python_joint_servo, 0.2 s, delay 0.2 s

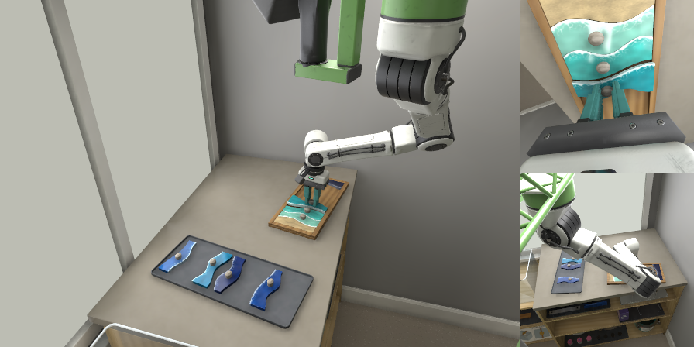R joints 98 54 -122 109 43 -76 110, 653 -232 42, 4 -1 -100, 99 11 4, 21. Torso joints 595. Base. Camera 145 760 802, 51 -70 -50, -82 -57 -4
arm.servo_j([1.715, 0.938, -2.128, 1.900, 0.747, -1.324, 1.925])
arm.gripper.move(0.021)
torso.move(0.595)
base.move(0.000, 0.000, 0.000)

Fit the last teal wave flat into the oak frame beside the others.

arm.servo_j([1.690, 0.931, -2.121, 1.872, 0.764, -1.343, 1.927])
arm.gripper.move(0.012)
